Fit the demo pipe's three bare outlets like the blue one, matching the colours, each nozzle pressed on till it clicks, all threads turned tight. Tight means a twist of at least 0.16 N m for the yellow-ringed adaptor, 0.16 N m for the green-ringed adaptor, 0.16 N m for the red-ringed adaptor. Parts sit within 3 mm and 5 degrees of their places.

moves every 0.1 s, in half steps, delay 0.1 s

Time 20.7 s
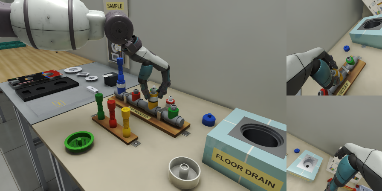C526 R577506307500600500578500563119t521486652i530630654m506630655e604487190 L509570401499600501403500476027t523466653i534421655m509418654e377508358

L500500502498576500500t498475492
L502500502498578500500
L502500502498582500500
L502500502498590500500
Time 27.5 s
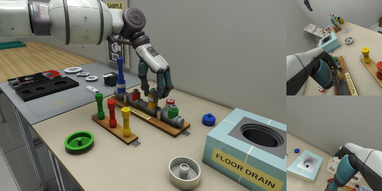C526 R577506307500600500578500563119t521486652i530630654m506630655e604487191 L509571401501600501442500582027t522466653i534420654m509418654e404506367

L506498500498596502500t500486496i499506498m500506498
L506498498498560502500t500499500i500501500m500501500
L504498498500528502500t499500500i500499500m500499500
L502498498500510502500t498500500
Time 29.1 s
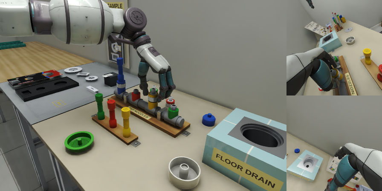C526 R577506307500600500578500563119t521486652i530630654m506630655e604487190 L509571401498600500411498545042t522473653i533410655m509411654e389508363

L500498498502418496500
L500496500502422498500
L500500500502424498500e461504483
L502500500502426498500
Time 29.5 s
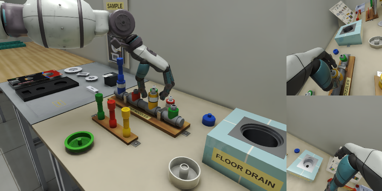C526 R577506307500600500578500563119t521486652i530630654m506630655e604487190 L509570401499600499401499483042t522473653i533410655m509411654e378508359

L502500500502428498500
L500498500504428500500
L500498500504428500500
L500498500504426500500e520472501
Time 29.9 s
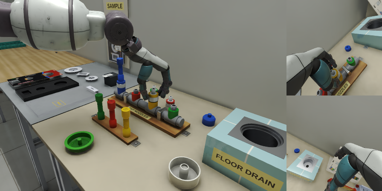C526 R577506307500600500578500563119t521486652i530630654m506630655e604487190 L509570401500600500421500439042t522473653i533410655m509411654e377504357

L500500500502422500500
L500500500502414500500
L502500500502408500500e578428505
L502498500502400502500
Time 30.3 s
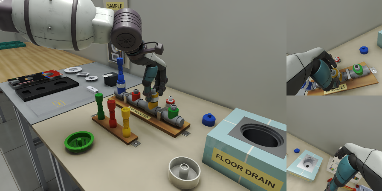C526 R577506307500600500578500563119t521486652i530630654m506630655e604487191 L509570401501600499459500409042t522473653i533410655m509411654e387494358

L502500500502392502500
L502498500502386502500
L502500500502384504500
L502500500502386504500
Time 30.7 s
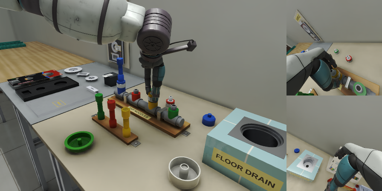C526 R577506307500600500578500563119t521486652i530630654m506630655e604487190 L509571400502600499532499405042t522473653i533410655m509411654e411481358

L502500500502394504500t500499500i500502500m500502500
L500500500500428504500t500496500i500505500m500505500
L500500500500464504500t500492500i500509500m500508500
L500500500500494502500t500490500i500510500m500510500
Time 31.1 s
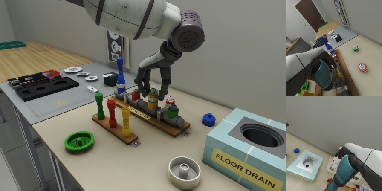C526 R578506307500600500578500563119t521486652i530630654m506630655e604487190 L510571401500600500580500440037t522471653i533414655m509414654e427478358

L500500500500516502500t500490500i500511500m500511500
L500500500500554500500t500497499i500502499m500502499
L500502500498590500500t501487497i499505498m499506497e406518503
L498502498498610500500t502477493i498509496m499510494
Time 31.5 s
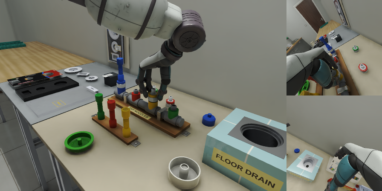C526 R578506307500600500578500563119t521486652i530630654m506630655e604487190 L510571401500600500566500425029t522468653i534419655m509418655e419478358

L498500500498612498500t502476493i498511497m499512495
L498500500500612498500t501474492i499513496m500514495
L498500500500610498500
L498500500500604498500
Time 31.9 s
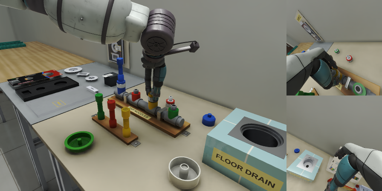C526 R577506307500600500578500563119t521486652i530630654m506630655e604487190 L510571400499600500495500400027t523467653i534420654m509419654e394489358

L500500500498596498500e406572493
L500500500498588498500
L500500502498582498500
L500500502498578498500
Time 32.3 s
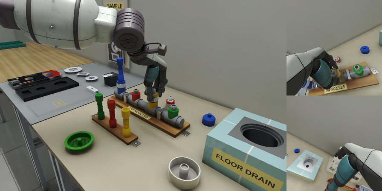C526 R577506307500600500578500563119t521486652i530630654m506630655e604487190 L509570400499600501436500423027t522467653i534420654m509418655e379501357

L500500502498576498500
L500500500496574498500
L500500500496572498500
L500500500496572498500
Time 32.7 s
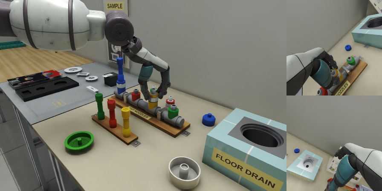C526 R577506307500600500578500563119t521486652i530630654m506630655e604487190 L509570401499600501404499471027t522467653i534421654m509419655e377507358

L502500500498574498500
L502500500498576500500
L502500500498580500500
L502500502498586500500
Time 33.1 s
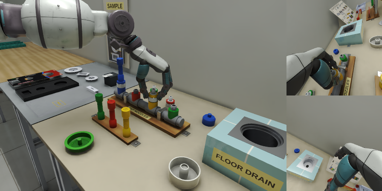C526 R577506307500600500578500563119t521486652i530630654m506630655e604487190 L509571401500600501401500515027t522467653i534421654m509419654e384508361

L502500500498592500500
L502500500498602500500
L502500500498608502500
L504500500498612502500
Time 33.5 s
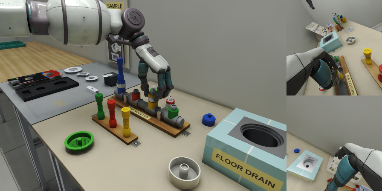C526 R577506307500600500578500563119t521486652i530630654m506630655e604487190 L509571401501600501438500579027t522467653i534421654m509419655e402506367

L504500500500604504500t501482495i498508498m499509497
L504500500500572504500t500495499i499502499m500503499
L504500500500536504500t499500500i500499500m500499500
L502500500500512502500t498500500
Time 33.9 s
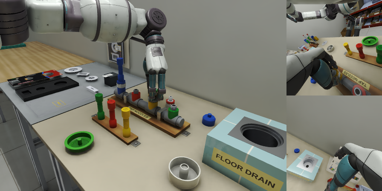C526 R577506307500600500578500563119t521486652i530630654m506630655e604487191 L509571401501600500485500599029t524469653i534419654m509419655e418505369

L500500500500504502500t498500500m500499500
Lt498500500i500499500m500499500
Lt498503500i500497500m500496500
Lt498506499i500492500m500493500
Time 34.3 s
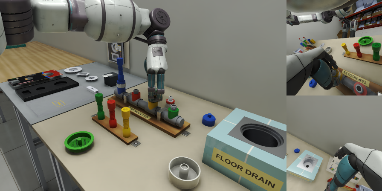C526 R577506307500600500578500563119t521486652i530630654m506630655e604487190 L509571401500600500487500599033t523471654i535418654m509416655e419504369

L500500500500492502500t497506499i499493500
L500500500500456502500t498503500
L498500500502416500500t499499500
L496500500502392498500
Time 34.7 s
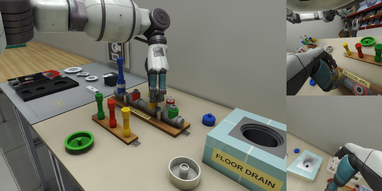C526 R578506307500600500578500563119t521486652i530630654m506630655e604487190 L510571401499600500469500595045t521476653i534411654m509411655e412505368

L496498500502388498500
L498498500500392498500
L500498498500400498500
L502500498502408496500
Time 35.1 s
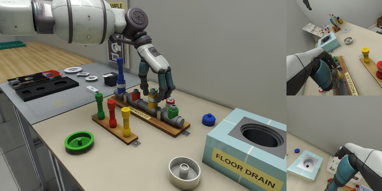C526 R577506307500600500578500563119t521486652i530630654m506630655e604487190 L509571401498600500413499549043t521474653i534411654m509410655e390507363

L502500500502416496500
L500500500502420498500
L498498500502424498500
L500498498504426498500e467496483
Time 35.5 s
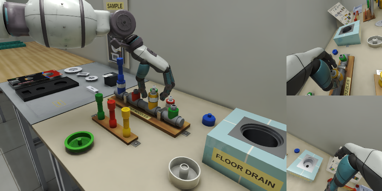C526 R577506307500600500578500563119t521486652i530630654m506630655e604487190 L509571401499600499401499487043t521474653i534411654m509410655e379507359

L500500498504428498500
L500500500502428500500
L500498502502428500500
L502498500502426500500e514480502
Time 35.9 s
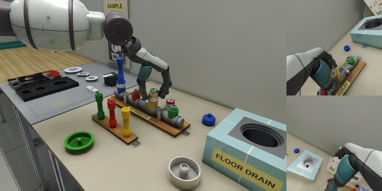C526 R577506307500600500578500563119t521486652i530630654m506630655e604487190 L509571401500600499415499447043t521474653i534411654m509410655e377503357

L502500498504424500500e524490509
L500502500504416500500
L500500502502410502500e570438508
L502498500502402502500
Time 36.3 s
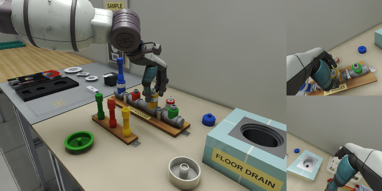C526 R577506307500600500578500563119t521486652i530630654m506630655e604487191 L509571401501600499455500411043t521474653i534411654m509410655e385497358

L502498500502394502500
L502500500504388502500
L502500500504386504500
L502500500502386504500
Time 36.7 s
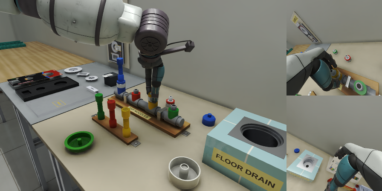C526 R577506307500600500578500563119t521486652i530630654m506630655e604487191 L509571401502600500526499403043t521474653i534411654m509410655e409482359

L502500500502388504500t500499500m500502500
L502500500500416504500t500496500i500504500m500505500e590494503
L502498500500452504500t500492500i500507500m500508500
L498500500500486502500t500490500i500510500m500510500
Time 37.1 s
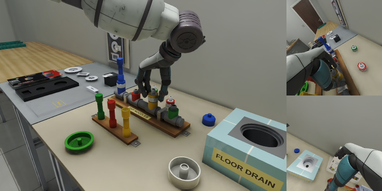C526 R578506307500600500578500563119t521486652i530630654m506630655e604487190 L510571400500600500579500439038t521472653i534413654m509414655e427480359

L498498500500508500500t500489500i500511500
L498500500500544500500t500499500i500506500m500503499
L500502500500582500500t501489497i499503499m499506497
L500502498500606500500t502479494i498507497m499511495
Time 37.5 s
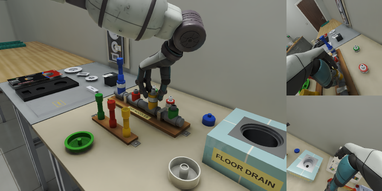C526 R578506307500600500578500563119t521486652i530630654m506630655e604487190 L510571401500600500570500428030t521469654i534420655m509418656e420480359

L498500498498614500500t502474491i498509496m499513494
L498500500498616500500t502475492
L498500500500614498500t501474492i499513496m499515494
L498498500500608498500i499512497m500515495
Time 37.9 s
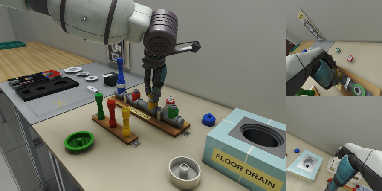C526 R577506307500600500578500563119t521486652i530630654m506630655e604487190 L510571400498600499499499400027t523466653i533419654m509418654e395489359

L498498502498600498500m500514495
L500500502498592498500e422566493
L500500502498584496500
L500500500498578496500
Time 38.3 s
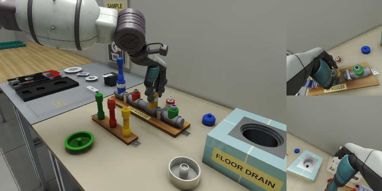C526 R577506307500600500578500563119t521486652i530630654m506630655e604487190 L509571400499600500432499426027t522467653i534420654m509419655e379502358

L500500502498574498500
L500500502498572498500
L502500500498572498500
L502500500498572498500
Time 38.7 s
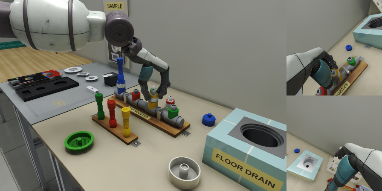C526 R577506307500600500578500563119t521486652i530630654m506630655e604487190 L509571401499600501407500462027t522467653i534420654m509419655e377508358

L502500502498574500500
L502500502498576500500t500474492
L502500502498578500500
L502500500498584500500
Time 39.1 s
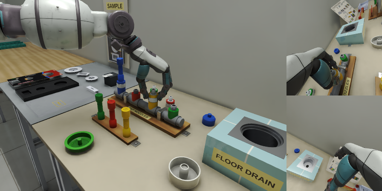C526 R577506307500600500578500563119t521486652i530630654m506630655e604487190 L509571401500600501401500512027t522467653i534420654m509419655e383509361

L502500500498590500500
L502500500498598500500
L504500500498608502500
L504500500498614502500
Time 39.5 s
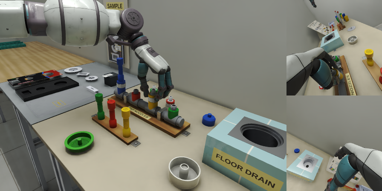C526 R577506307500600500578500563119t521486652i530630654m506630655e604487190 L509571401501600501427500568027t525467653i534420654m509420655e400507366

L504500498498616504500t494474492m500512496
L500500498498590504500t488474492i498514496m500509497
L498500496498548504500t483474492
Lt482475491i498516495m501506497
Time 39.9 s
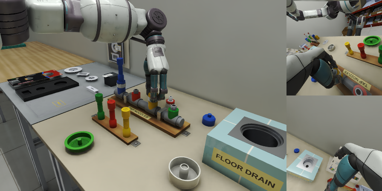C526 R578506307500600500578500563119t521486652i530630654m506630655e604487190 L510571401501600500484500599024t535465653i534417655m507424654e419505369

Lt481475491
hold
Lt488482495i499511497m501504498
L494500496500500502500t496495499i499503499m500501499
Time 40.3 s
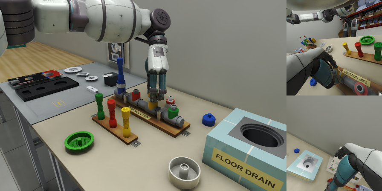C526 R578506307500600500578500563119t521486652i530630654m506630655e604487190 L510571401501600500485500599024t532466653i534418655m507425654e419505369

L494500498500498502500t501500500i500499500m500499500
Lt500501500
Li500499500m500498500
Lt499500500i500499500
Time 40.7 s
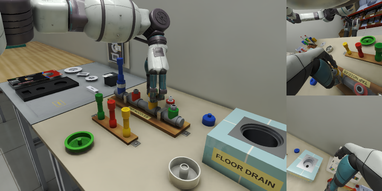C526 R578506307500600500578500563119t521486652i530630654m506630655e604487190 L510571401500600500483500599028t533468653i534416655m507423653e419505369

Lt500502500i500496500m500496501
L496500498t495507500i500494500m501488501
Lt491508500i500496500m502485501
Lt491504500m503488500
L500500500500474500500t494500500m502497500
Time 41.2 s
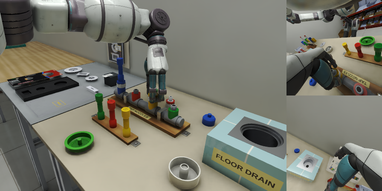C526 R577506307500600500578500563119t521486652i530630654m506630655e604487190 L509571401500600500484500599044t527475653i534411655m508410655e418505369

L500500500500430500500t497498500m501502500
L498500502502396500500
L494498500502386498500t499499500
L496498498500388498500
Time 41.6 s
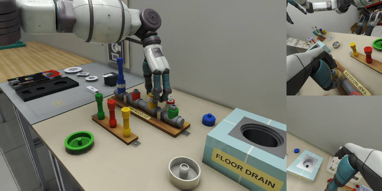C526 R577506307500600500578500563119t521486652i530630654m506630655e604487190 L509572401498600501439498579042t522473653i534411655m509411654e401506366

L500498498500398496500
L502500500500406496500
L502500500502414498500
L500498498502420498500
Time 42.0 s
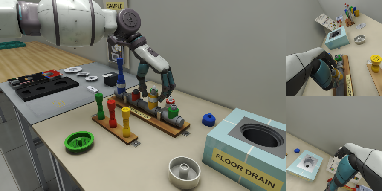C526 R577506307500600500578500563119t521486652i530630654m506630655e604487190 L509571401499600500403499523042t522473653i534411655m509411654e384508361

L500498498502426498500e455506482
L500488498502434498500
L500464500502452498500
L508436508502464498500
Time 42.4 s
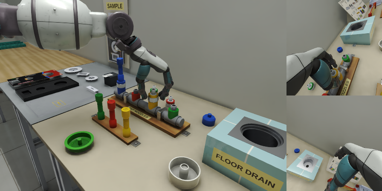C526 R577506307500600500578500563119t521486652i530630654m506630655e604487190 L509570401499600499403499475042t522473653i534411655m509411654e377507358

L519422519502464500500
L533440537502460500500
L550484558502458500500
L560528572500458500500t499503500i500498500m500497500
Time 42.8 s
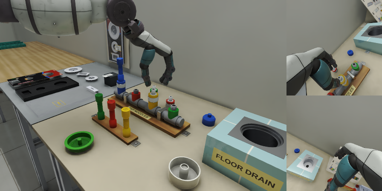C526 R577506307500600500578500563119t521486652i530630654m506630655e604487190 L514557406500600500413500451042t522473653i534411655m509411654e384496357

L562546572502458500500t499506500i500494500m500494500
L552542560502462500500
L537532543502466500500t500504500
L523518527502476500500
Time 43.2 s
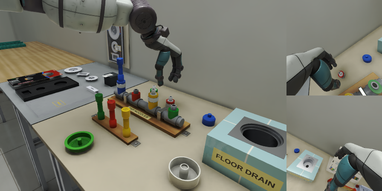C526 R578506307500600500578500563119t521486652i530630654m506630655e604487191 L526565420500600499431499427053t521478653i534405655m509405654e402487360

L508508512504488500500
hold
L498502500
hold
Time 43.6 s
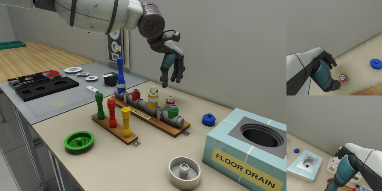C526 R577506307500600500578500563119t521486652i530630654m506630655e604487190 L527566421500600500435500424054t521479653i534405655m509405654e405485360

hold
hold
L506526502
L510552502
